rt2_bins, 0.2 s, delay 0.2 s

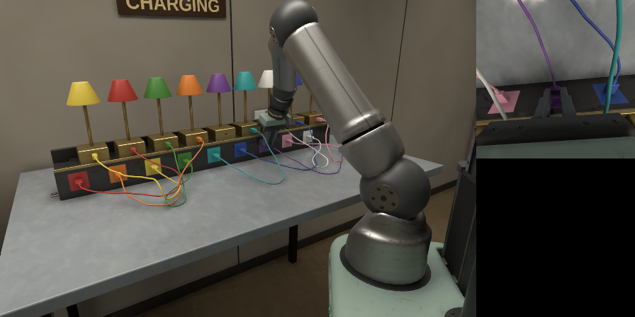R 356 -517 62, 29 -28 -92, 72 70 1, 17. Base. Camera 177 584 377, 24 -92 -32, -97 -25 -3

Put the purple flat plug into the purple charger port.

0 125 131 128 128 129 128 184 128 128 128
